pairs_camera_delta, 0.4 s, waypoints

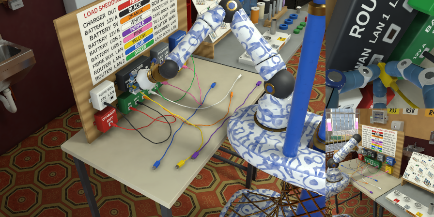R -130 -100 1468, -61 19 77, 51 84 19, 9, tips 0 -8 145, 14 8 145, -11 7 146. Base. Camera 975, -8 -80 -60

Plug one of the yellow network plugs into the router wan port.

position x=-5 y=-3 z=+4 rotation rx=+5.9 ry=-4.7 rz=+6.1 grip=-9 thumb thumb_x=+0 thumb_y=+7 thumb_z=-5 index index_x=-16 index_y=-10 index_z=-9 middle middle_x=+17 middle_y=-10 middle_z=-10 | base forward=+0 left=+0 turn_left=+0.0
